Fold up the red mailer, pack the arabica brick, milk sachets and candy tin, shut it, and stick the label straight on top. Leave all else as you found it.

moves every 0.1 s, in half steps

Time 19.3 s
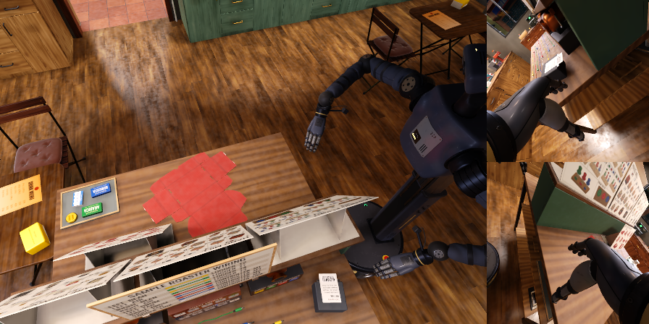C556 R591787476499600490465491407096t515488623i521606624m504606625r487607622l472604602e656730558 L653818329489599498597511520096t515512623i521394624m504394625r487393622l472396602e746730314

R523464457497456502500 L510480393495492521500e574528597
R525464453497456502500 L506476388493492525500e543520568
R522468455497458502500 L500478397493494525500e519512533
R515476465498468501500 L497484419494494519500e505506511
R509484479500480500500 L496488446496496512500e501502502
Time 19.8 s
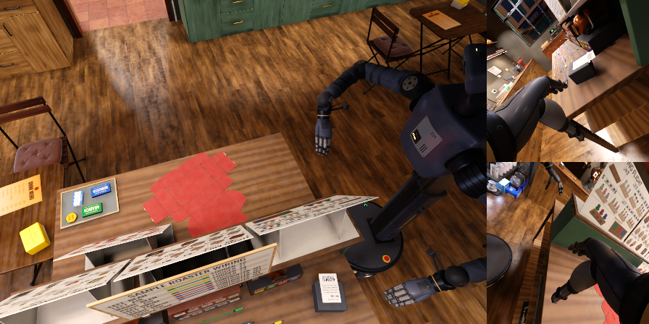C556 R596779465500599488500488401096t515488623i521606624m504606625r487607622l472604602e648735553 L653813303470595492592531524096t515512623i521394624m504394625r487393622l472396602e756734327

R505492489500490500500 L499494474497498507500e498504501
R503498498 Le500504503
hold
L500500500
hold
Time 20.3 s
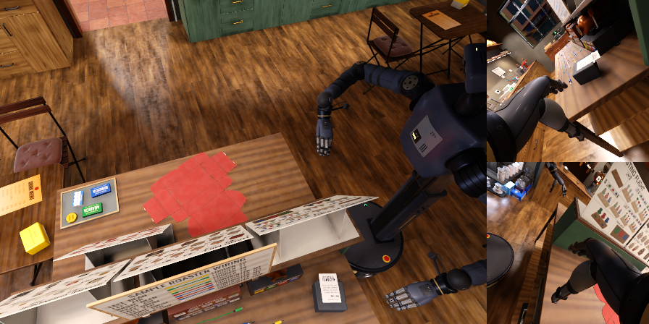C556 R597778465500599488503488401096t515488623i521606624m504606625r487607622l472604602e647736552 L653812301468594491591533524096t515512623i521394624m504394625r487393622l472396602e756734327

Lm500502500
L501500502i498500500m500519499r500511501l500502501
Li496500500m500544485r500542494l502524507
Li495500500m502556462r502564467l506554496
Lm502542456r503552448l507562468
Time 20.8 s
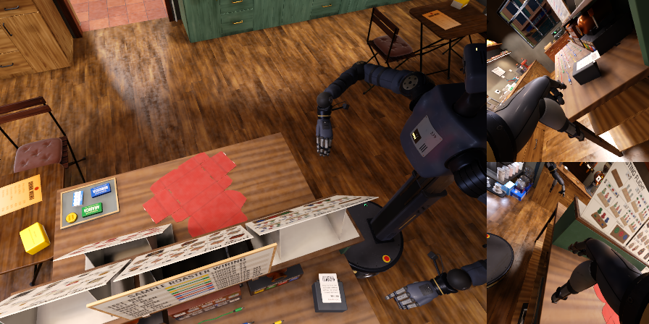C556 R597778465500599488502488401096t515488623i521606624m504606625r487607622l472604602e647736552 L653812301469595491591533524076t515512623i517395624m505447600r488449604l476436606e756734328

Li498500500m502519468r502524453l504539454
Ll502512462
Lm500501493r500500493
Lm500500495r500500498
Rm500498500 Lr500500498l500500498
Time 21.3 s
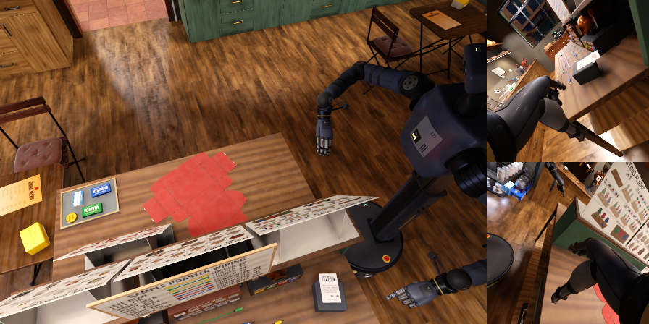C556 R597778465500599488502488401096t515488623i521606624m504606625r487607622l472604602e647736552 L653812301469595491591533524072t515512623i516395624m506456575r490460567l479461561e756734328

Ri498500500m500481499r500489501l500498501
Ri496500500m500456485r500458494l502476507
Ri495500500m502444462r502436467l506446496
Rm502458456r503448447l507438468
Ri498500500m502481468r502476453l504461454
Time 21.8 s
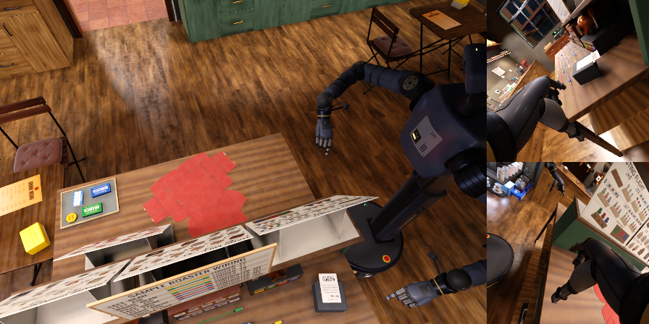C556 R597778465500599488502488401072t515488623i516604624m506546586r490540581l478542588e647736552 L653812301469595491591533524072t515512623i516395624m506456574r490460566l478461560e756734328

Rl502488462
Rm500499493r500500493
Rt500501500i500499500m500500495r500500497 Lt500499500i500501500
Rt500509501i500491501l500500498 L500506532503502493500t500491501i500509501
Rt500512501i500489501 L501518578504508482500t500489501i500511501
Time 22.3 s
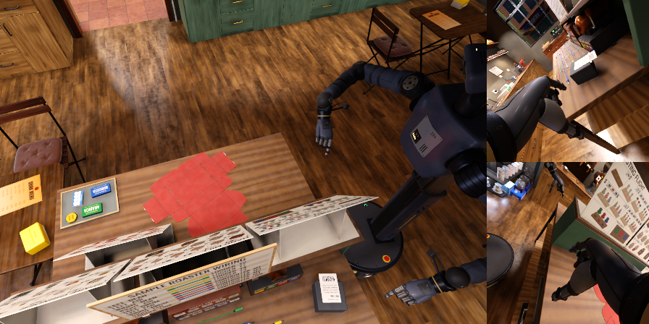C556 R597778464500599488502488401064t515493624i516599625m506544574r490540566l478539560e647736552 L653813305472596493593529524064t515507624i516400625m506456574r490460566l478461560e757735329

Rt500508501 L501524609504512475500t500492501
Rt500506500i500494500 L498524619504514475500t500494500i500506500
Rt500505501i500494501 L494520619504516475500t500495501i500506501
Rt500512501i500488501m500500498r500501498l501500498 L487516617504520478500t500487501i500513501m500500498r500500498l501500498
Rt500502500i499500500m501500500r500501500l501500500 L482512616503524483500t500498500i499500500m501500500r501500500l501500500
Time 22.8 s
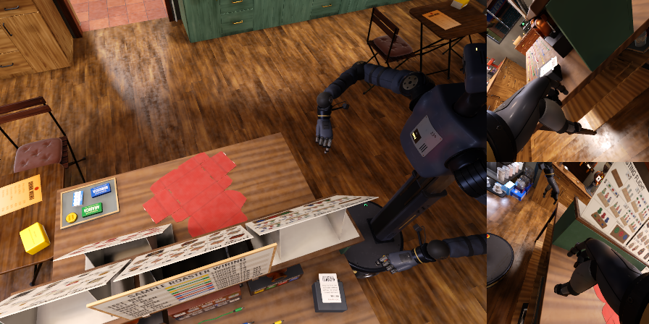C556 R597778465500599488502488401044t515506625i516586626m506544573r490540565l479539559e647736552 L652819337493600498599507509044t515494625i516415626m506456573r490460565l479461559e756747340

Rm500500501r500500501 L474506616504528488500m500500501r500500501
Rm500500501 L469498615501532492500m500500501r500500501l500500501
Ri500502500 L465492613501536494500i500498500
L464486611502540496500
L463480607503544500500
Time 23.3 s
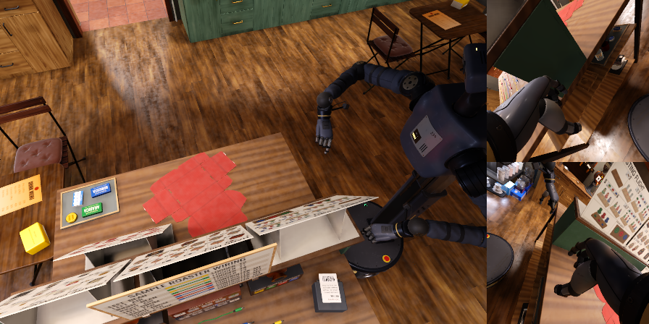C556 R597778465500599488502488401050t515503624i515591625m506544574r490540566l479539560e647736552 L645818364499600500598501481050t515497624i515409625m506456574r490460566l479461560e746759341

L464474604504548502500
L462472603505552504500
L461470604503554505500
R500500500 L460470602503554505500
L462470595505550504500
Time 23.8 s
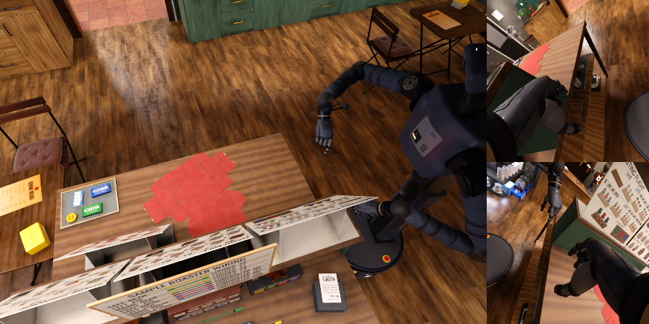C556 R597778465500599488502488401050t515503624i515591626m506544574r490540566l479539560e647736552 L634810395496600503576505435050t515497624i515409625m506456574r490460566l479461560e722771334

L467472585505544504500
L476480566505534504500
L484486543504522502500
L493494522503512500500
L499496508
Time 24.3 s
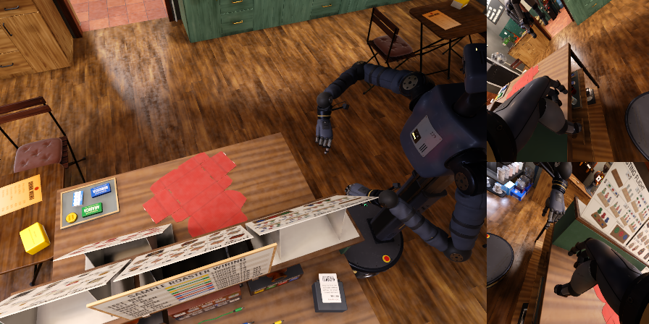C556 R597778465500599488502488401050t515503624i515591626m506544574r490540566l479539560e647736552 L629806408495600506559508420050t515497624i515409625m506456574r490460566l479461560e704777336

hold
hold
hold
B499500497
B498500491
B496500482
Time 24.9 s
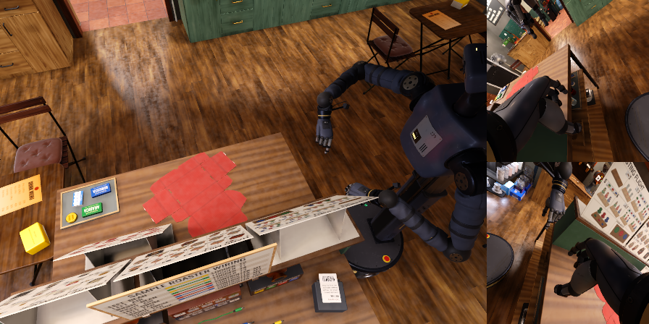C556 R597778466500599488501488401050t515503624i515591626m506544574r490540566l479539560e648736552 L629806408495600507559509419050t515497624i515409625m506456574r490460566l479461560e704778336

B494500472
L501500502 B492500462
R502500503 B491500454
B489501446
B488501439
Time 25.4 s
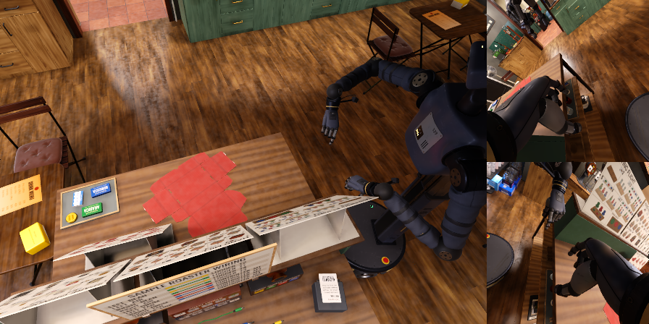C556 R608778481498599488487488402050t515503624i515591626m506544574r490540566l479539560e671736559 L631806420496600507546509412050t515497624i515409625m506456574r490460566l479461560e695778337

R503498500 L501500502 B486501434
R503498500 B485501429
B484501424
B483501420
B483501418
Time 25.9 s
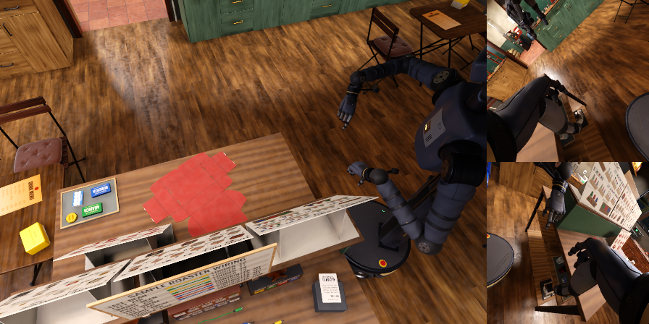C556 R634778505495599489461488409050t515503624i515591626m506544574r490540566l479539560e715736563 L639806440498600508521508403050t515497624i515409625m506456574r490460566l479461560e678778343

B483501417
B483502416
B483502417
B483501420
B484501425
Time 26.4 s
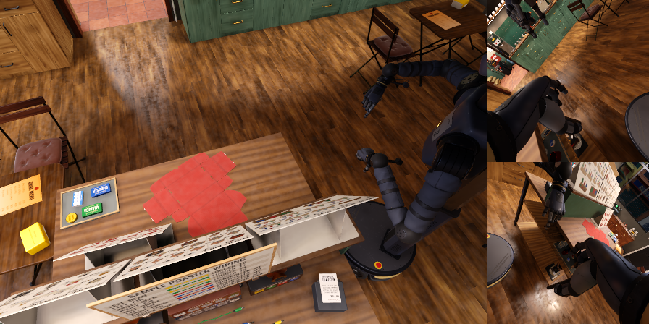C556 R669778522492599491435488425050t515503624i515591626m506544574r490540566l479539560e765736553 L655806459500600508491508401050t515497624i515409625m506456574r490460566l479461560e663778355

B484501427
B486501431
B487501438
B489501445
B490501453
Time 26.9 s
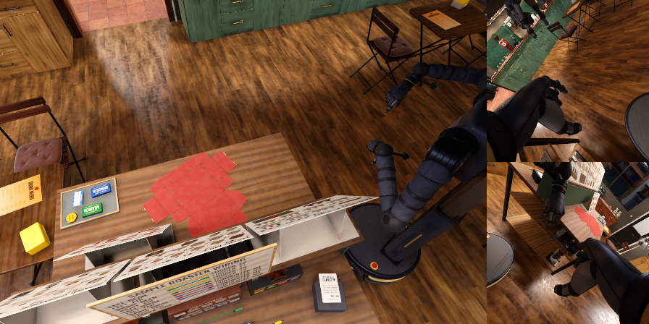C556 R700778528490599493419488443050t515503624i515591626m506544574r490540566l479539560e800736535 L671806470502600508467508406050t515497624i515409625m506456574r490460566l479461560e653778367

L497500500 B492501461
R497500500 B493501470
B495500479
R497500500 B498500489
L497500500 B501500496
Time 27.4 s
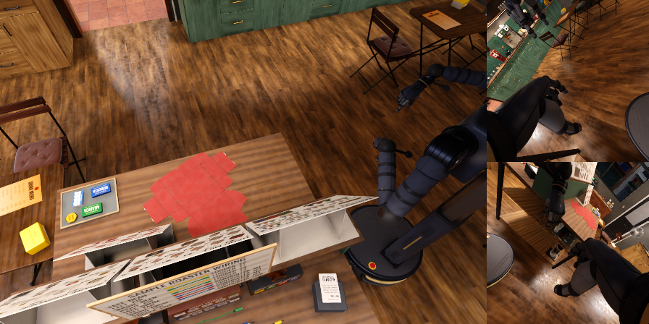C556 R713778528489599494414488451050t515503624i515591626m506544574r490540566l479539560e813736525 L678806473503600508457509410050t515497624i515409625m506456574r490460566l479461560e650778373

L497500500 B506500499
B513500498
B521500496
B528500494
R496502505 B534500492
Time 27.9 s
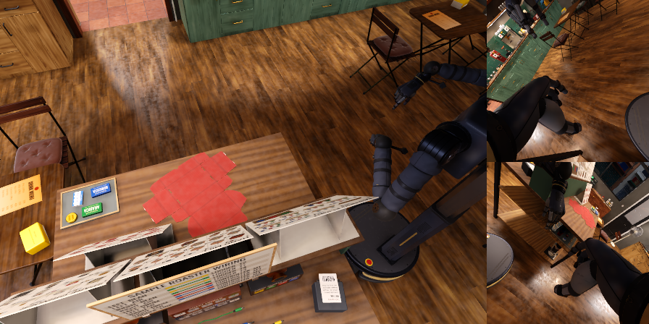C556 R709778534489599494413488452050t515503624i515591626m506544574r490540566l479539560e809736531 L673806480503600508457509410050t515497624i515409625m506456574r490460566l479461560e645777380

B541500490
B547500490
B553500489
B558500488
B562499488
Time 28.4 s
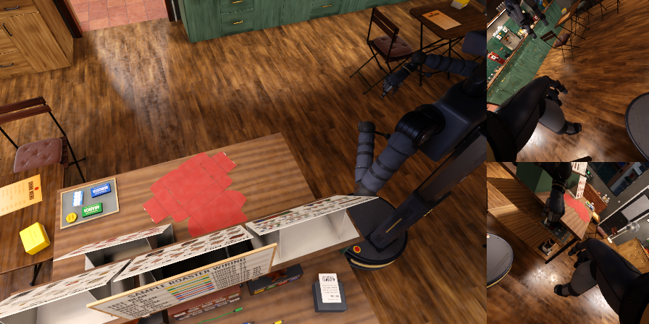C556 R700778554489599495412488454050t515503624i515591626m506544574r490540566l479539560e799736550 L663806500504600508454509412050t515497624i515409625m506456574r490460566l479461560e629777404

B566499487
B569499488
B571499488
B573499487
B574499487
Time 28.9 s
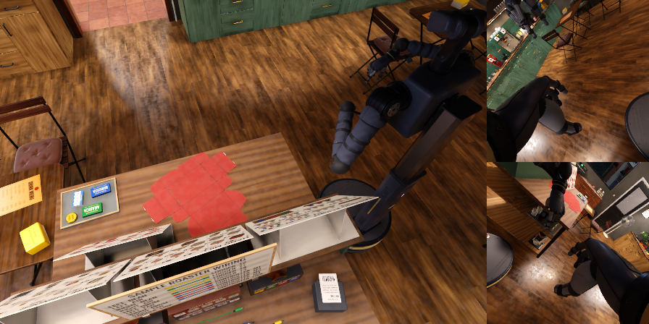C556 R685778589489599495410488459050t515503624i515591626m506544574r490540566l479539560e785736577 L645806537504600508450509414050t515497624i515409625m506456574r490460566l479461560e609777440

B574499487
B573499487
B572499488
B569499488
B566499488
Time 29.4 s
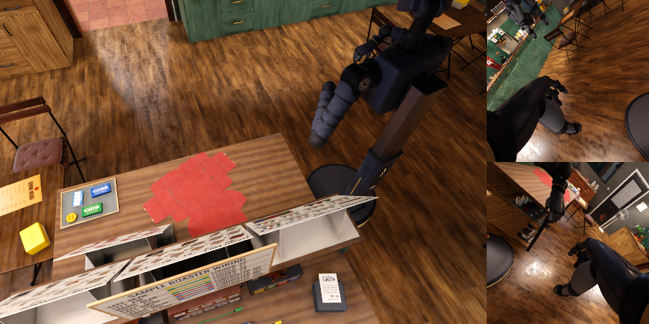C556 R673778620489599496408488463050t515503624i515591626m506544574r490540566l479539560e771736607 L631806570504600507446508416050t515497624i515409625m506456574r490460566l479461560e589778478

B563499489
B559499490
B554500491
B549500493
B543500493
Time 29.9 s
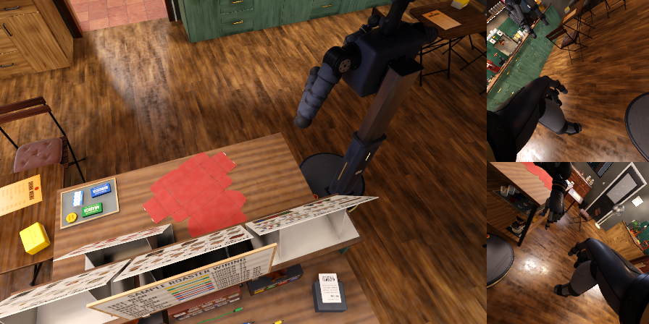C556 R663778651489599496407488467050t515503624i515591626m506544574r490540566l479539560e761736631 L619806603505600507443508418050t515497624i515409625m506456574r490460566l479461560e574778508

B536500492
B529500494
B523500495
B515500497
B508500499
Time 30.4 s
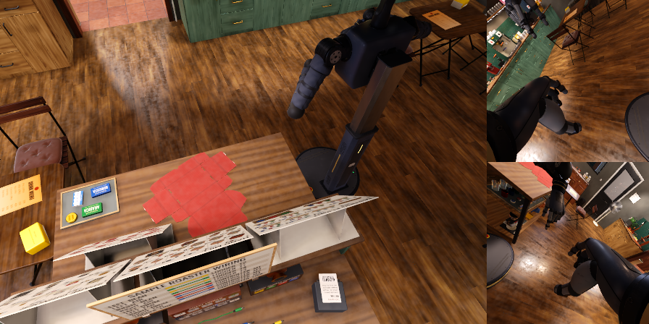C556 R659778664489599496406488468050t515503624i515591626m506544574r490540566l479539560e757736642 L614806617505600507441508420050t515497624i515409625m506456574r490460566l479461560e568778524

B503500502
B504500504
B508500508
B513500511
B517500514
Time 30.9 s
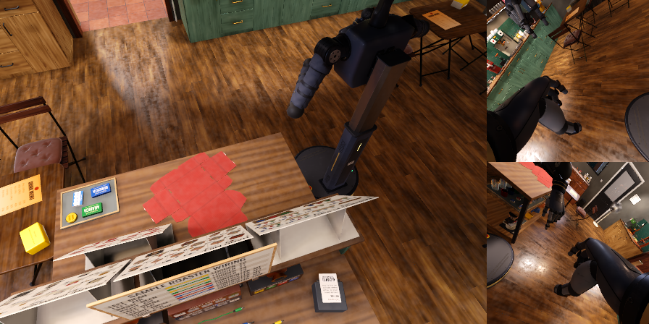C556 R656778667489599496406488467050t515503624i515591626m506544574r490540566l479539560e754736647 L612806619505600507442509419050t515497624i515409625m506456574r490460566l479461560e567777526

B522500517
B526500520
B530501523
B534501527
B538501529
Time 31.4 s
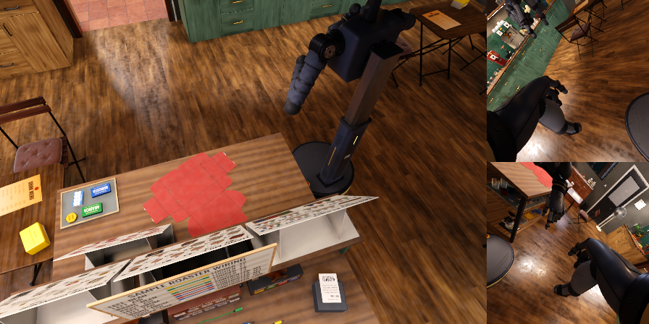C556 R640778680489599495409488459050t515503624i515591626m506544574r490540566l479539560e740736668 L600806629504600508449509414050t515497624i515409625m506456574r490460566l479461560e563777531

B541501531
B545501535
R497500500500498500500 B549502538
B552502541
B555502542
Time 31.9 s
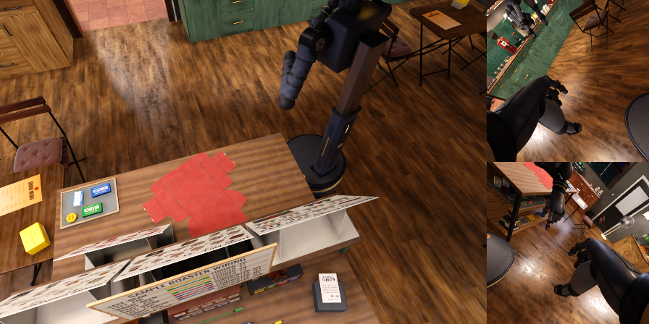C556 R612778698490599494416488447050t515503624i515591626m506544574r490540566l479539560e712736700 L579806642503600508461509408050t515497624i515409625m506456574r490460566l479461560e555777541

B558502544
B561503547
B564503550
B566503550
B568503552
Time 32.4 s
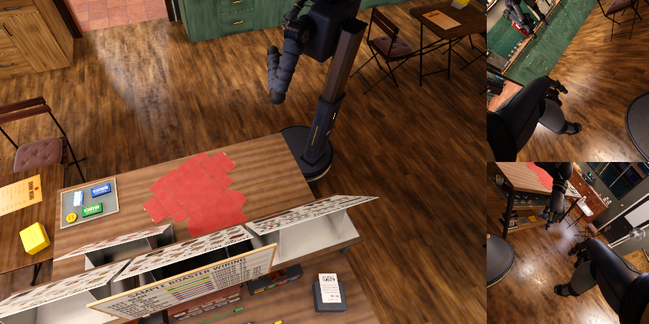C556 R571778717491599492427488433050t515503624i515591626m506544574r490540566l479539560e669736736 L548806656501600508478508403050t515497624i515409625m506456574r490460566l479461560e543777552

B570504554
L499500498 B572504556
B574504555
B575504556
B576504558
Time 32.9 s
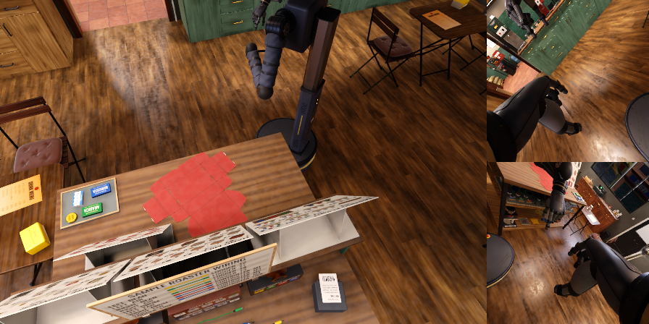C556 R519778730493599490442488419050t515503624i515591626m506544574r490540566l479539560e612736768 L510806665500600508498508400050t515497624i515409625m506456574r490460566l479461560e526777562

B576504559
B577505559
B577505559
B577505558
B577504557
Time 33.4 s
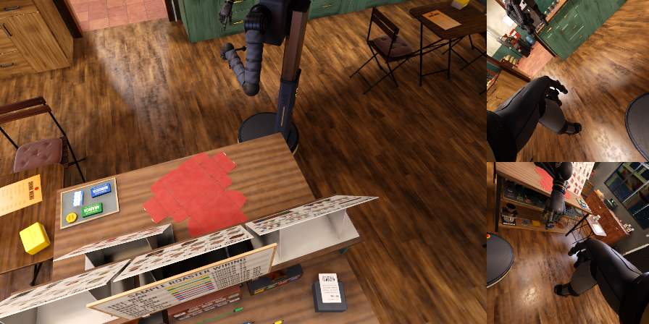C556 R463778730495599489462488408050t515503624i515591626m506544574r490540566l479539560e544736789 L468806665498600508520508402050t515497624i515409625m506456574r490460566l479461560e507777568

L500500497 B577504557
B576504558
B575505559
B574505557
B572504554
